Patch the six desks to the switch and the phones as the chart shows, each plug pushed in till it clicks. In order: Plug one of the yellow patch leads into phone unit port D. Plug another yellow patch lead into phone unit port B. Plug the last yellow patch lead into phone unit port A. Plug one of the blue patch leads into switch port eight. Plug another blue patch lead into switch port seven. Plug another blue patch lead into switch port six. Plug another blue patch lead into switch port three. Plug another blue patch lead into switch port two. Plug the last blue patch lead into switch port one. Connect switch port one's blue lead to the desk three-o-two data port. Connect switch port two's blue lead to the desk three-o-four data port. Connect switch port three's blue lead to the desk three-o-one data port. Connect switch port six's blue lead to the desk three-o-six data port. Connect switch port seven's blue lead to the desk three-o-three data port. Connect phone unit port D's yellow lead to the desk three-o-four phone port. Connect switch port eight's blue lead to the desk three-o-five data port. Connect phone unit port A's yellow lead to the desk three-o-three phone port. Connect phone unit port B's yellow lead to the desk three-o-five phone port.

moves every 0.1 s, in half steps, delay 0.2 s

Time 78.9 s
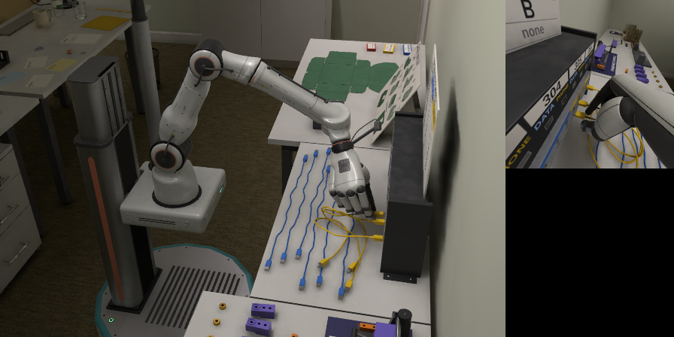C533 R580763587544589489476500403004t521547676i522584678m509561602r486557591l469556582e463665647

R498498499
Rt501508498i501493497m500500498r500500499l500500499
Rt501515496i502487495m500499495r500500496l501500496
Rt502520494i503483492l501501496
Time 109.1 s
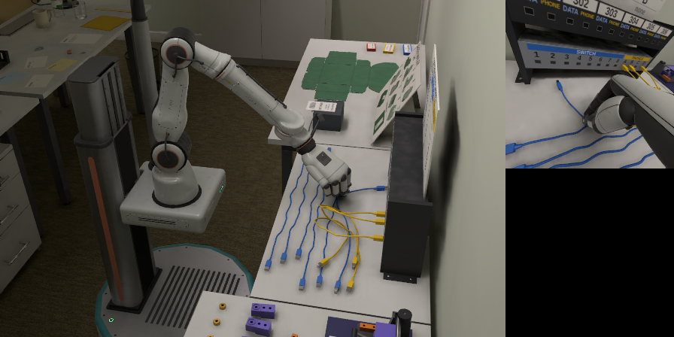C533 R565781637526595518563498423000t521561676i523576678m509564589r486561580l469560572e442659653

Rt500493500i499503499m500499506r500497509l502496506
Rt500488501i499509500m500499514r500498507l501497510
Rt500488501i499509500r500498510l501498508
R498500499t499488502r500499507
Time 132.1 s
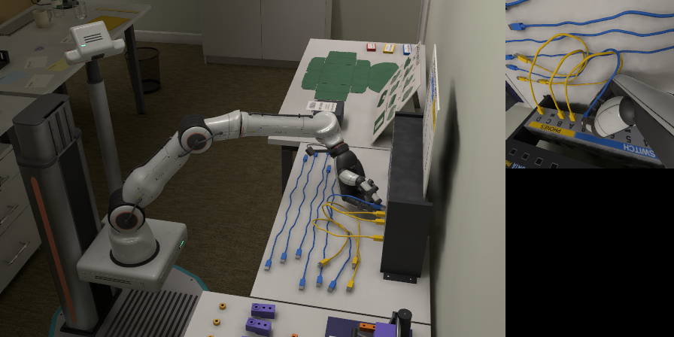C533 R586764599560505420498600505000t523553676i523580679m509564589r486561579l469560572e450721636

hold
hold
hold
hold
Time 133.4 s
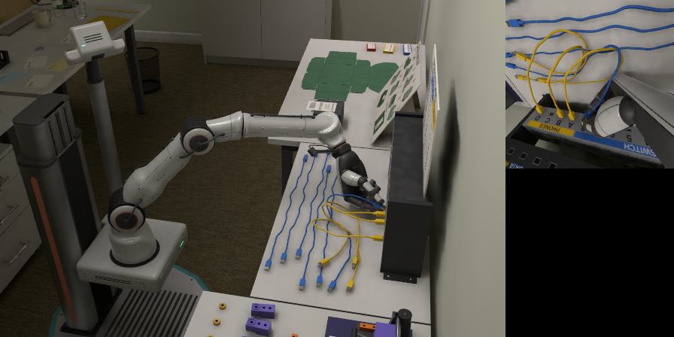C533 R587765598560505420498600505000t522554676i523581679m509564589r486561579l469560572e452723636

R502496494
hold
hold
Rt501519494i504479492
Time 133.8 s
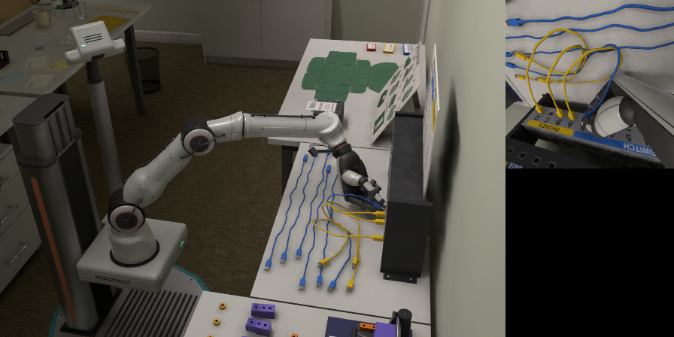C533 R588765598560505420498600505000t522554676i523581679m509564589r486561579l469560572e452723636

R503498492
hold
R503496492
R503496492
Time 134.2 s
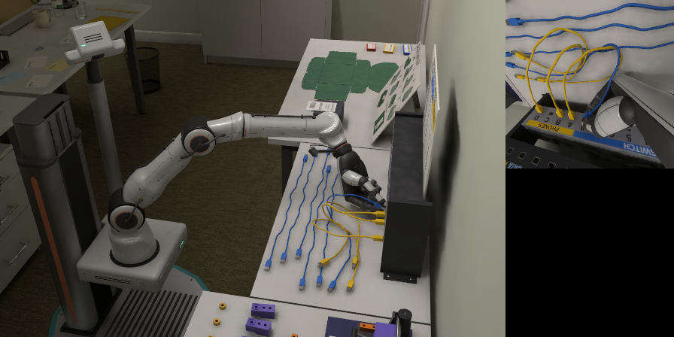C533 R588765598560505420498600505000t521553676i524580678m509564589r486561579l469560572e452724636

hold
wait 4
R502496494
R500496496t502515495i502485495
Rt500505499i500495499
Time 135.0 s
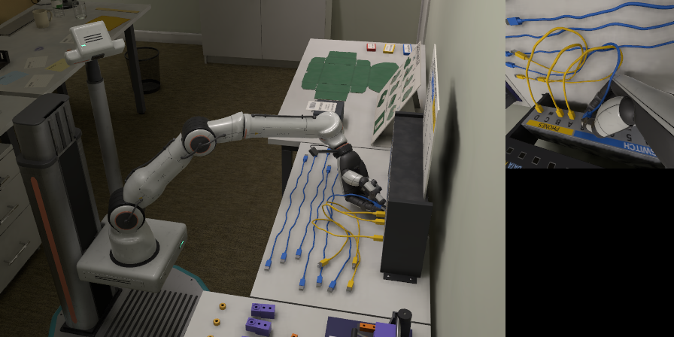C533 R588765598560505420498600505000t522553676i524580678m509564589r486561579l469560572e453724636

R499498494t500499500i500501500
Rt500498500
Rt500498500i500501499
Rt500498500i500502500
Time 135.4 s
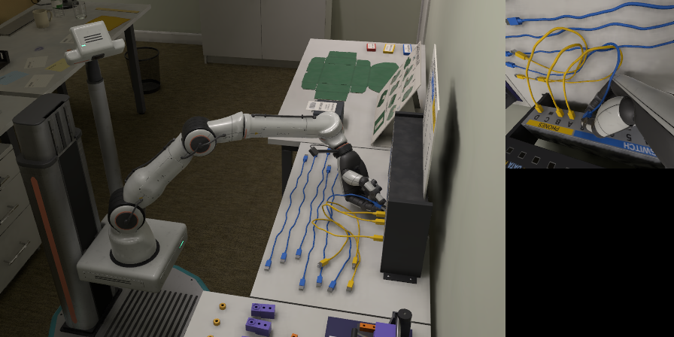C533 R588765598560505420498600505000t522553677i523582679m509564589r486561579l469560572e453724636

Rt499494500i499505500m500499502r500499502l500499502
Rt499493500i499505499m500500503r500496505
R499496497t499493500i499503499m500498510r500497509l501497507
Rt498494501i499500500m500499507r500499506l502496506
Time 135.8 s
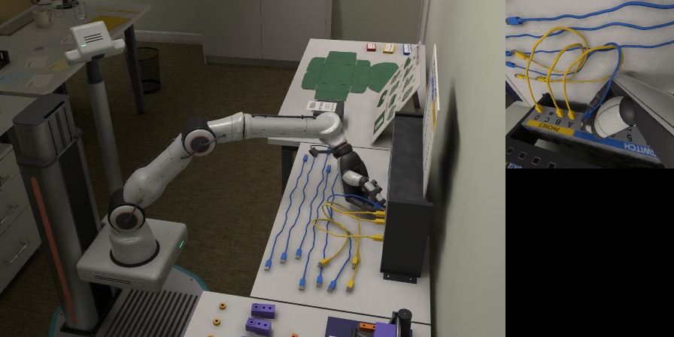C533 R588765598560505420498600504002t522551676i523585679m509564589r486560580l469559572e453724636

R497496498m499499510r500500504l501498507
R491496499498502499500m499500507r500500503l500499505
R483496501m499500507r500500503l500501504
R476500501497500498500t500501500r500500503l501500503
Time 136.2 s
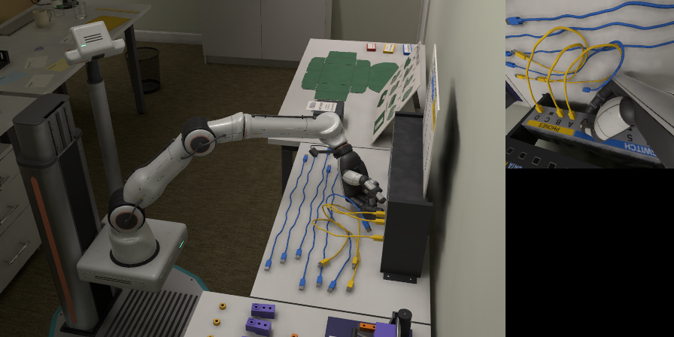C533 R588765598560505420498600504008t522545676i522587678m509562598r486558588l470555580e452724636

R473500502495500497500t500504500i500496500r500500504
R476500501t500507500i500494500
R480498502497502501500t500506500i500494500
R487496499t501506500i501494500
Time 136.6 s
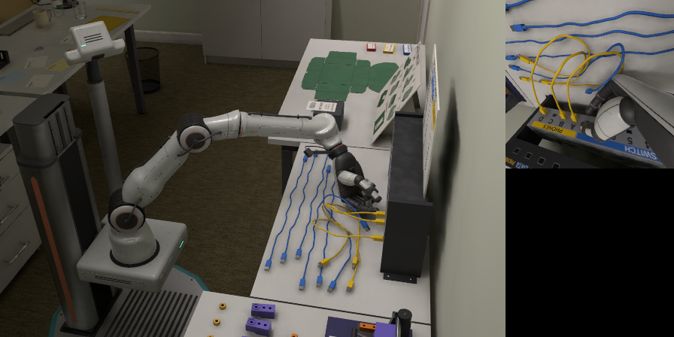C533 R584764598559501420500600502008t521544677i522586679m508562605r486557592l470555584e449720636

R494500498500500500500t501506500i501494500
Rt500506500i501493500
Rt500506500
Rt499506499
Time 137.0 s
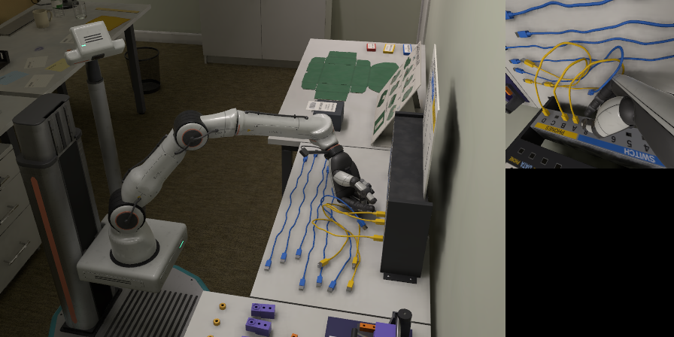C533 R581764598559500419500600500000t522552677i523578679m508562605r486557594l470555585e447718636

R498498499t500506498i501494498m500500499r500500499
Rm501500495r500500496l500500496
Ri501495498
R497496501m500500495r500500496
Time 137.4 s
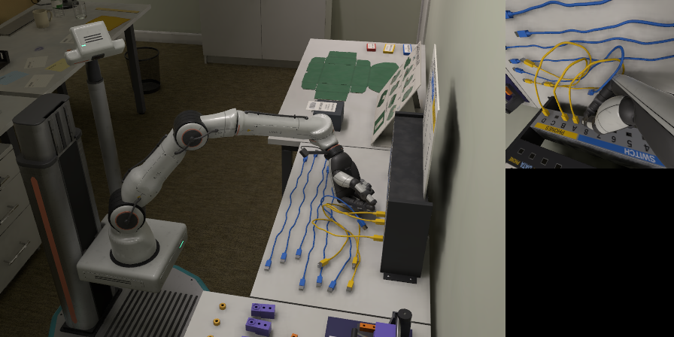C533 R582764598559500419500600500000t521557677i523575679m508562605r486557594l470555585e447718636

R489488510m500500496r500501496l500501497
R481474523t500503499i500496499r500500497l501501498
R474448533t500496500i499503501m500500501r499500500l501501500
R469428537501502498500t500484500i498517501m500500505r500500503l500500502
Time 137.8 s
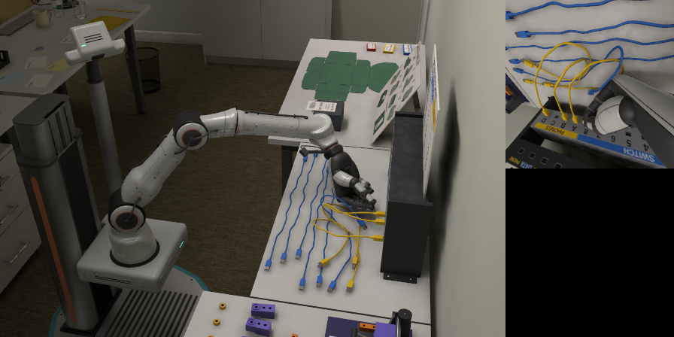C533 R581764599559500419500600500000t521557676i524574678m509562599r486557589l470556580e446718637

R463418536505508496500t500477500i498524500m500500507r500500503l499500504
R459424531511514493500t500480500i498523500m500499505r500500503l500500502
R457446523516520489500t500489500i499512499m500500503r500500503l500500502
R455472514520524487500r500500503l501500502
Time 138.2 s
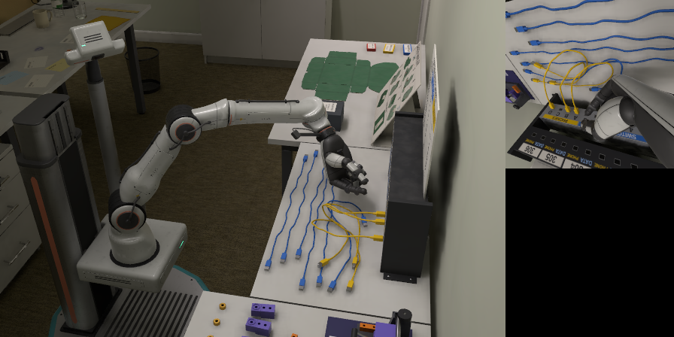C533 R574751607558501418501600502010t521544677i522588679m509562603r486558590l469556581e441714639

R456482513523526486500
R456480513524528484500l501499501
R458482511524528484500
R456482510524526484500
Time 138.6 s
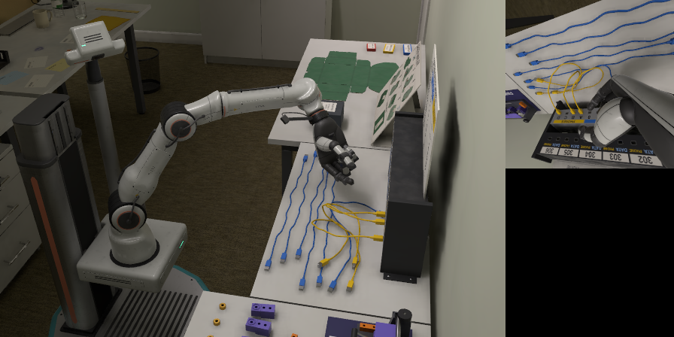C533 R565743611545509411511598516027t521533677i521600678m509562606r486557593l470556584e437712639

R456482510523526486500
R456482510523526486500
R461484509523526486500
R465484506523526486500
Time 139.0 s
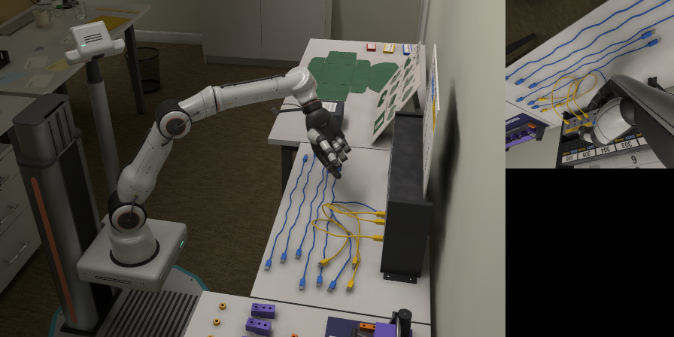C533 R554740614528521406527592529027t521533677i521600678m509562606r486557593l470555584e434709639

R473488504523526486500
R477488502524526484500
R484490499523526486500
R489492498523526486500
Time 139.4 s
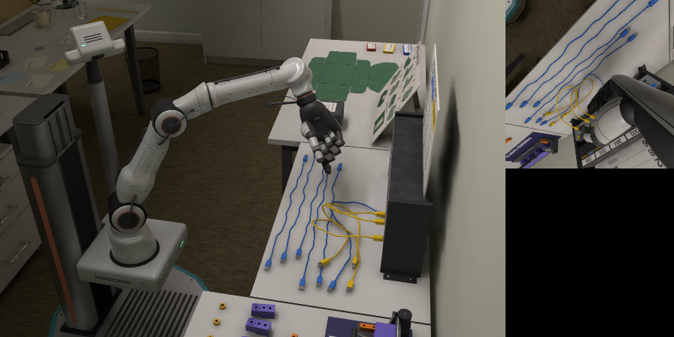C533 R547738616513535407543582538027t521533677i521600678m509562606r486557593l470555584e431708637

R491496499523526486500
R492494497522526483500
R492494497522524483500
R492494497523524486500
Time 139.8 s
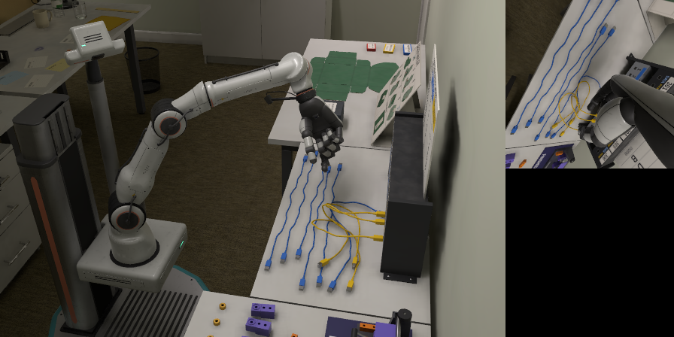C533 R543738616500551414559570541027t521533677i521600678m509562606r486557593l470555584e431707636

R492494497523524486500
R492496497523524486500
R490496494524526484500
R492494495524524484500
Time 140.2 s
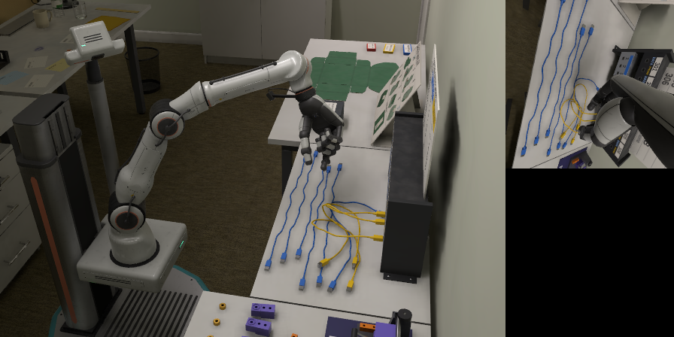C533 R542738617491565425574555539027t521533677i521600678m509562606r486557593l470555584e430707633

R490494496522524483500
R490496496521524485500
R489496495523524486500
R489496495524524484500
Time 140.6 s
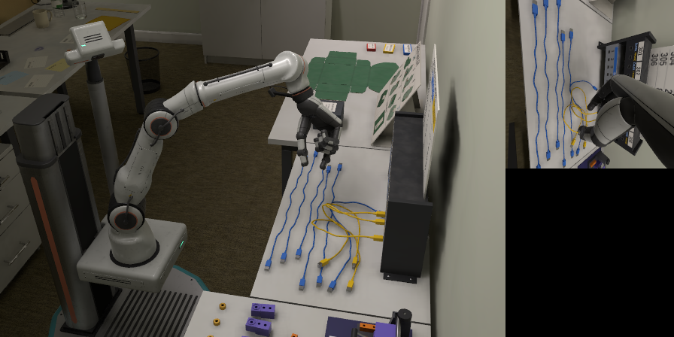C533 R540738617486579440586540532027t521533677i521600678m509562606r486557593l470555584e426704631

R489494495524526484500
R489496495524526484500
R489496495522524483500
R487496494521524485500
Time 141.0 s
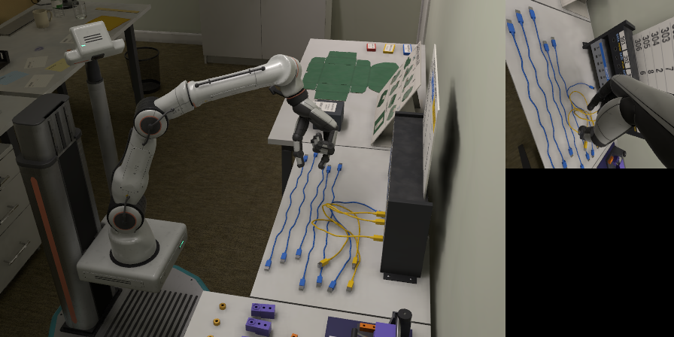C533 R538738617485589457595525520027t521533677i521600678m509562606r486557593l470555584e419702628

R486496496523524486500
R489498495524526484500
R489498495524526484500
R486498496523524486500
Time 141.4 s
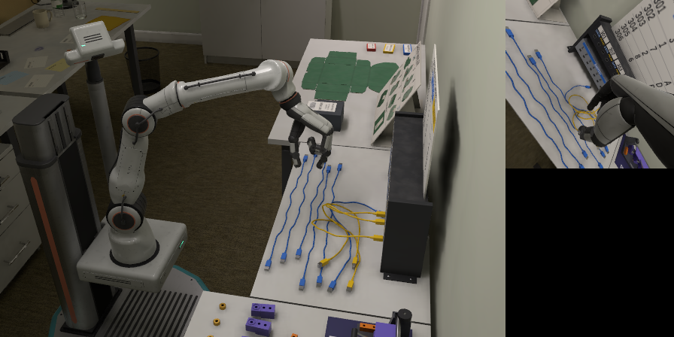C533 R536738618489596476599512505027t521533677i521600678m509562606r486557593l470555584e411699626

R486498496521524485500
R486498496521524485500
R489500495516520489500
R492500497511514493500
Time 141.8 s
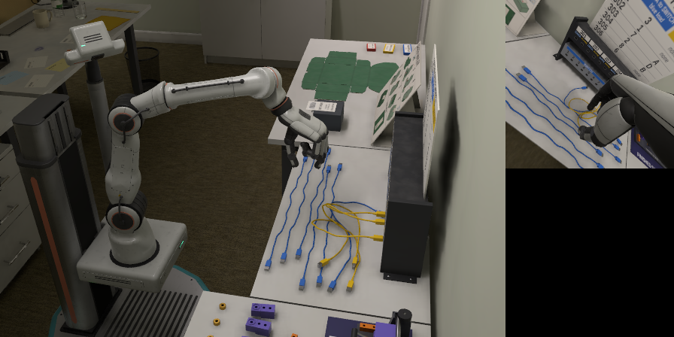C533 R535738618498600495599502487027t521533677i521600678m509562606r486557593l470555584e402697626

R496500500505506496500
hold
R498498499500500500500
hold
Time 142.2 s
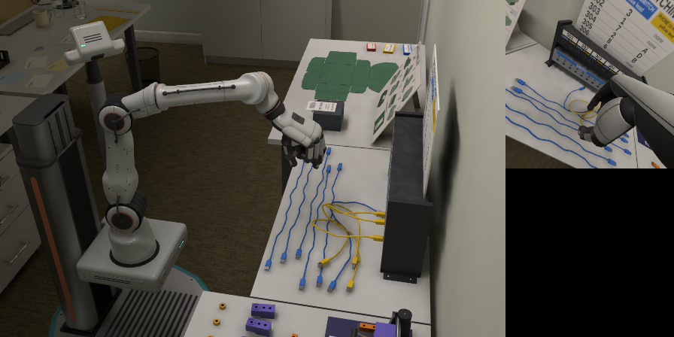C533 R533739618504600504597497476027t521533677i521600678m509562606r486557593l470555584e397697626

hold
R498492499e500494500
R498480499e500482500
R498468499e500468500
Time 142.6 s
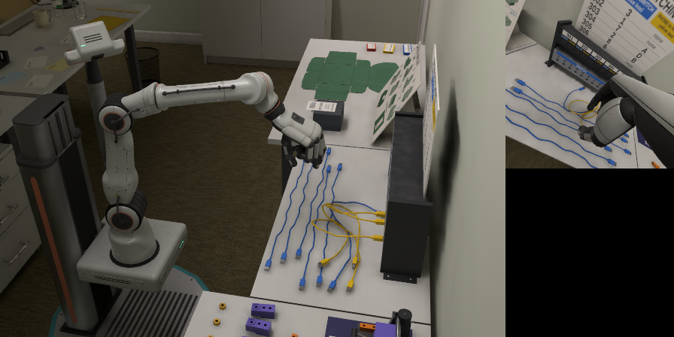C533 R533739618504600504597497476027t521533677i521600678m509562606r486557593l470555584e397697626

R498458499e500460500
R498448499e500458500
R498446499e503458499
R498452499e500458500
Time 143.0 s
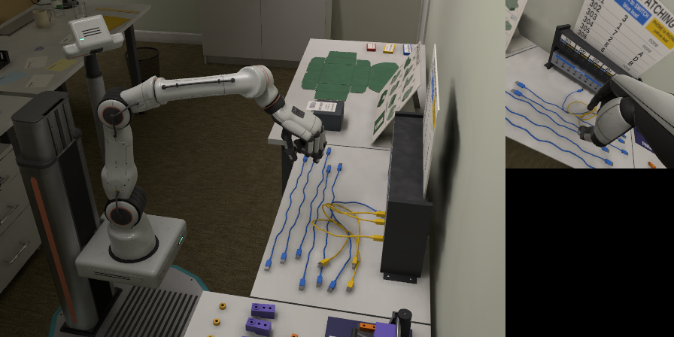C533 R534732618504600504597497476027t521533677i521600678m509562606r486557593l470555584e397691626

R498458499e500458500
R498458499e500458500
R498458499e500458500
R498458499e500458500
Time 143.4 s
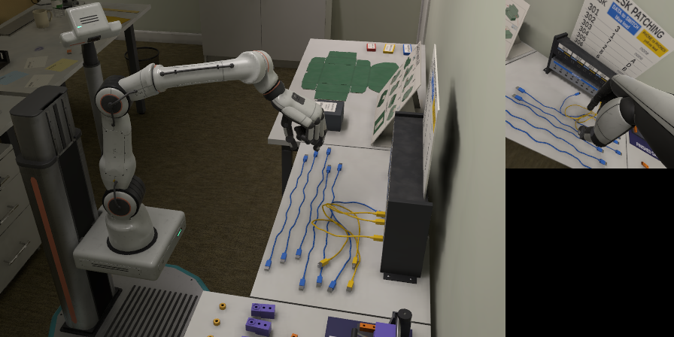C533 R533722618504600504597497476027t521533677i521600678m509562606r486557593l470555584e397682626

R498458499e500458500
R498456499e500458500
R498456499e500458500
R498458499e500458500
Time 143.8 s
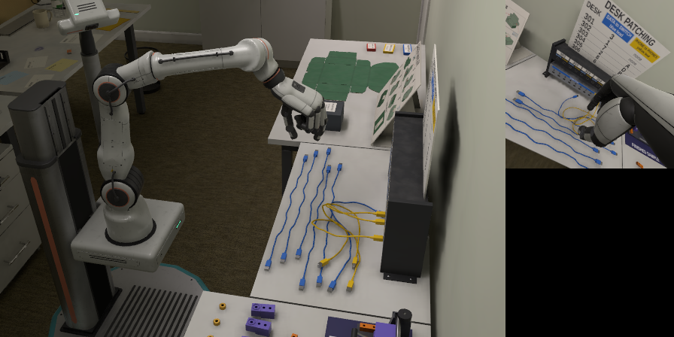C533 R533713618504600504597497476027t521533677i521600678m509562606r486557593l470555584e397673626

R498460499e500458500
R497460501e497458501
R497466501e497458501
R498478499e497470501
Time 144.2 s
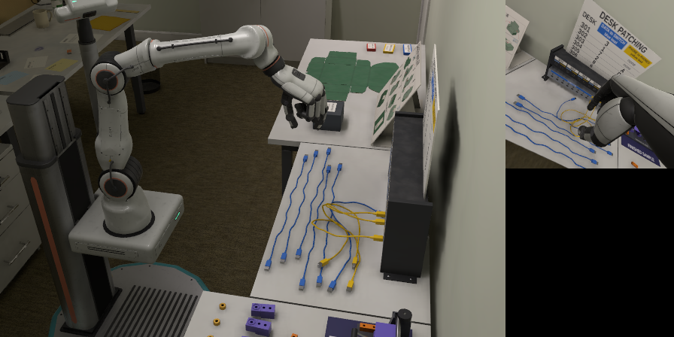C533 R534704618504600504597497476027t521533677i521600678m509562606r486557593l470555584e397663626

hold
hold
hold
hold
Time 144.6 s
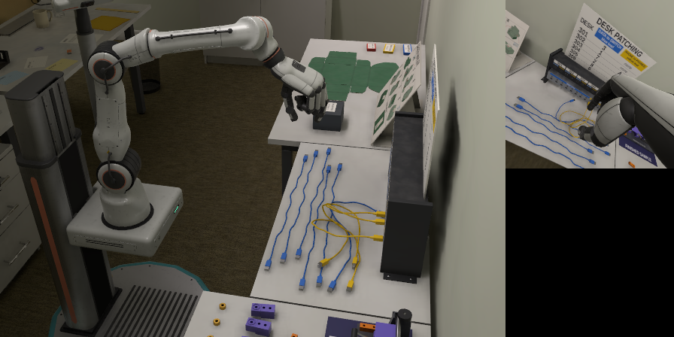C533 R534699618504600504597497476027t521533677i521600678m509562606r486557593l470555584e397657626

hold
B501501500
B505507500
B513518500
B522530500
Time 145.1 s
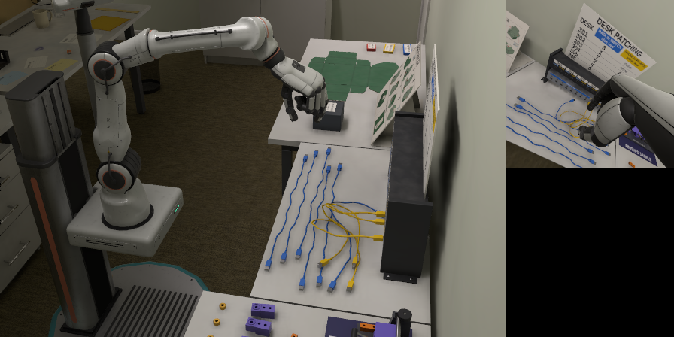C533 R534699618504600504597497476027t521533677i521600678m509562606r486557593l470555584e397657626

B528539501
B533545501
B534547501
B535548501
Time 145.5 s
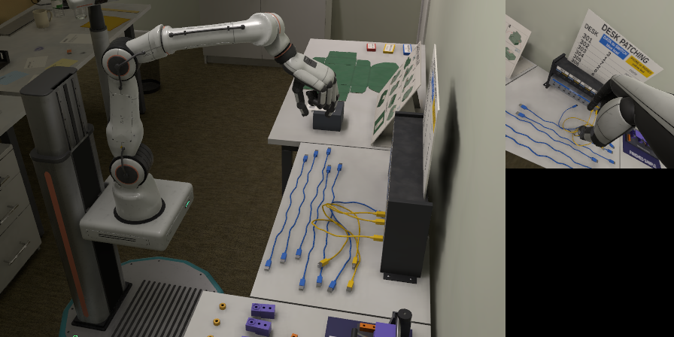C533 R544699627504600505597497476027t521533677i521600678m509562606r486557593l470555584e408657635

B532545501
B527537500
R495496497 B520528500
B512517500
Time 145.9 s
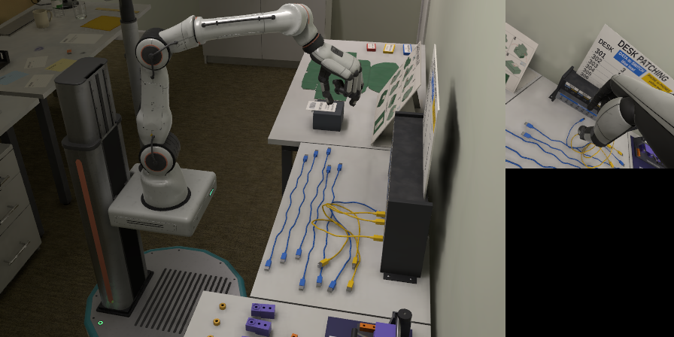C533 R564699644504600504597497477027t521533677i521600678m509562606r486557593l470555584e427657652

hold
hold
R494508494501508498500t500501500i500498500 B500500500
R494520494502516497500t500507500i500494500
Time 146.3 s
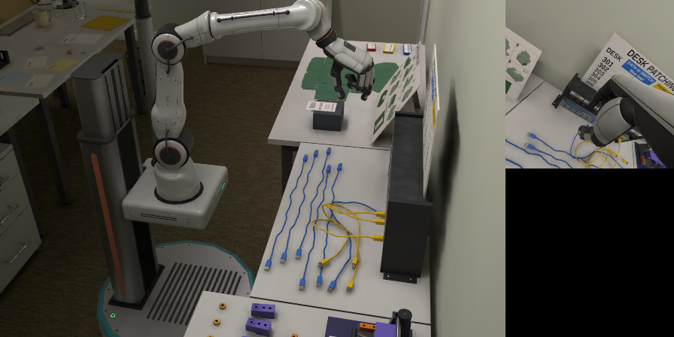C533 R572699651504600504597497477027t521533677i521600678m509562606r486557593l470555584e435657658

R493534493503524495500t500511500
R489540488503530495500t500505500i500494500
R488548485503534495500t500504500i500494500
R486546484502536494500i500497499
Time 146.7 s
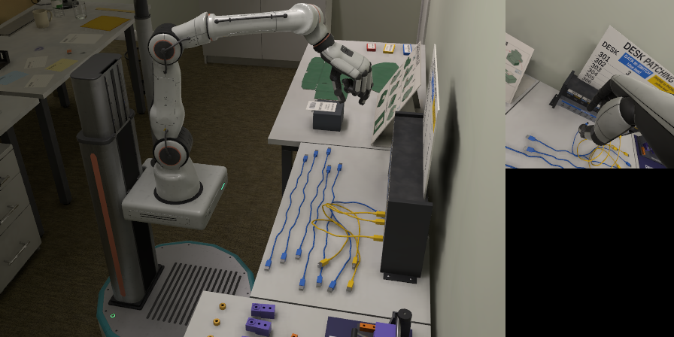C533 R571703650506600505594496466019t521539677i521596678m509562605r486557593l470555584e432657659

R486546484502536494500t501508498i501491497m500500497r500500498l500500498
R488546485503536492500t500499500i500498500m499500500r500500501l500500501
R488548485504536493500t500505499i500493499m500500499r500500499l500500499
R487550487503536495500t501511497i502489497m500500496r500500496l501501497
